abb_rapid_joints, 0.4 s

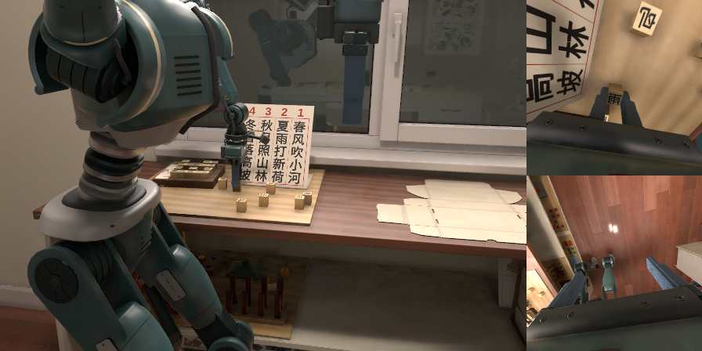R joints -26 134 39 109 -52 82 -139, 401 -262 391, 0 0 -100, 0 -100 0, 110. L joints 44 117 -113 117 -105 25 8, 77 520 36, -1 0 -100, 4 -100 0, 23. Torso joints 382. Base. Camera 395 -862 478, -16 94 -28, 99 17 0
T_ROB_R: MoveAbsJ [-26.5,133.8,38.9,108.7,-52.3,81.7,-139.5], vmax, fine, tool0;
T_ROB_R: g_MoveTo 110.0;
T_ROB_L: MoveAbsJ [44.0,116.6,-112.7,117.4,-104.9,24.5,8.1], vmax, fine, tool0;
T_ROB_L: g_MoveTo 23.4;
Set_torso [382.1];
Set_base [0.0,0.0,0.0];

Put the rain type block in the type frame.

T_ROB_R: MoveAbsJ [-26.3,133.8,39.0,108.5,-52.1,82.0,-139.6], vmax, fine, tool0;
T_ROB_L: MoveAbsJ [44.4,118.7,-111.6,118.7,-103.2,26.0,6.0], vmax, fine, tool0;
T_ROB_L: g_MoveTo 0.0;
Set_torso [379.7];
Set_base [0.2,0.0,0.0];
